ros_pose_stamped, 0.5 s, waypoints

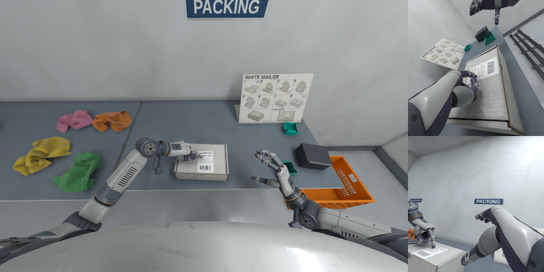R 348 -208 984, 59 74 -32, 50 -2 87, 96, tips 15 -11 123, 21 100 126, 4 104 126, -12 104 121, -28 103 103. L 439 77 876, 7 -20 -98, -33 92 -21, 0, tips 33 -78 94, 29 -111 121, 5 -40 64, -10 -38 59, -22 -37 54. Base. Head 0 53. Camera 123 0 1484, 60 0 -80, 0 -100 0
right_pose: {position: {x: 0.3485, y: -0.2081, z: 0.9837}, orientation: {x: 0.421, y: 0.695, z: 0.578, w: 0.075}}
right_gripper: {position: 0.0960}
right_thumb: {thumb_x: 0.0147, thumb_y: -0.0109, thumb_z: 0.1234}
right_index: {index_x: 0.0208, index_y: 0.0998, index_z: 0.1261}
right_middle: {middle_x: 0.0042, middle_y: 0.1043, middle_z: 0.1256}
right_ring: {ring_x: -0.0123, ring_y: 0.1044, ring_z: 0.1212}
right_little: {little_x: -0.0278, little_y: 0.1029, little_z: 0.1030}
left_pose: {position: {x: 0.4386, y: 0.0768, z: 0.8759}, orientation: {x: -0.170, y: 0.980, z: -0.106, w: 0.017}}
left_gripper: {position: 0.0000}
left_thumb: {thumb_x: 0.0329, thumb_y: -0.0784, thumb_z: 0.0942}
left_index: {index_x: 0.0287, index_y: -0.1114, index_z: 0.1209}
left_middle: {middle_x: 0.0051, middle_y: -0.0401, middle_z: 0.0637}
left_ring: {ring_x: -0.0100, ring_y: -0.0375, ring_z: 0.0589}
left_little: {little_x: -0.0220, little_y: -0.0371, little_z: 0.0544}
base: {forward: 0.0000, left: 0.0000, turn_left: 0.000}
head: {pan: -0.003, tilt: 0.924}

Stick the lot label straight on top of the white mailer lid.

right_pose: {position: {x: 0.3491, y: -0.2081, z: 0.9837}, orientation: {x: 0.421, y: 0.695, z: 0.578, w: 0.075}}
right_thumb: {thumb_x: 0.0148, thumb_y: -0.0108, thumb_z: 0.1235}
right_index: {index_x: 0.0209, index_y: 0.1033, index_z: 0.1253}
right_middle: {middle_x: 0.0043, middle_y: 0.1045, middle_z: 0.1255}
right_ring: {ring_x: -0.0123, ring_y: 0.1046, ring_z: 0.1212}
right_little: {little_x: -0.0277, little_y: 0.1021, little_z: 0.1033}
left_pose: {position: {x: 0.4645, y: 0.0762, z: 0.8696}, orientation: {x: -0.171, y: 0.981, z: -0.095, w: 0.016}}
left_thumb: {thumb_x: 0.0336, thumb_y: -0.0781, thumb_z: 0.0940}
left_index: {index_x: 0.0285, index_y: -0.1095, index_z: 0.1209}
left_middle: {middle_x: 0.0051, middle_y: -0.0394, middle_z: 0.0641}
left_ring: {ring_x: -0.0101, ring_y: -0.0376, ring_z: 0.0588}
left_little: {little_x: -0.0218, little_y: -0.0371, little_z: 0.0542}
base: {forward: -0.0001, left: 0.0002, turn_left: 0.000}
head: {pan: -0.005, tilt: 0.924}
